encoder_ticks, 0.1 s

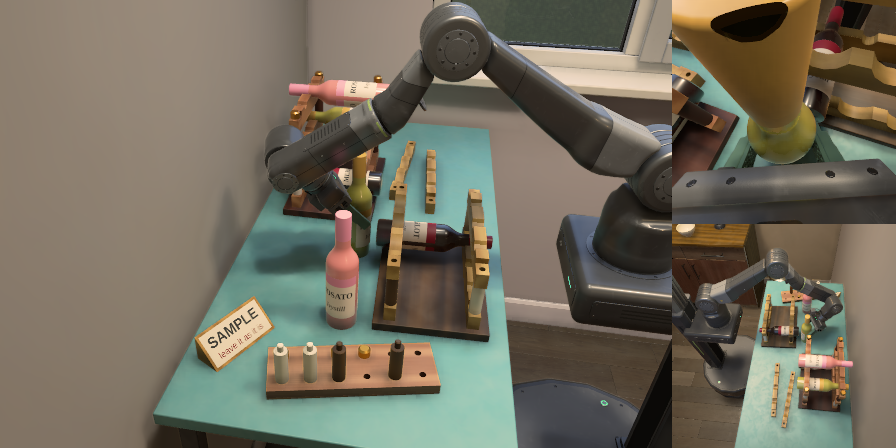R joints -7 68 55 -12 97 -15, 590 -42 94, -61 -29 -74, -43 90 0, 57. Torso joints 486. Base. Camera 452 985 757, 15 -82 -55, -98 -19 1
1964,2825,2676,1911,3150,1873,57,486,0,0,2048

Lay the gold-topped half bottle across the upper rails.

1964,2811,2685,1916,3140,1871,47,486,0,0,2048
